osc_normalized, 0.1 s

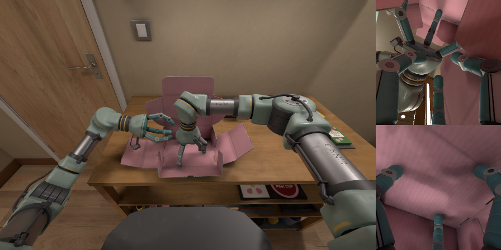R 498 -5 16, 0 0 -100, -3 100 0, 120, tips 0 -68 147, 59 34 146, -60 34 146. L 524 69 117, 3 -97 -26, 56 23 -80, 45, tips 0 32 146, 26 -15 147, -26 -15 147. Base. Head -1 42. Camera 106 0 524, 74 -1 -67, -1 -100 0

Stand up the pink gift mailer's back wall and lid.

[0.000, 0.000, 0.000, 0.000, 0.000, 0.000, -0.76, 0.000, 0.000, 0.000, 0.000, 0.000, 0.000, 0.000, 0.000, 0.000, -0.005, -0.002, -0.026, 0.001, -0.005, -0.002, 0.34, 0.000, 0.000, 0.000, 0.000, 0.000, 0.000, 0.000, 0.000, 0.000, 0.000, 0.000, 0.000, 0.000, 0.000]
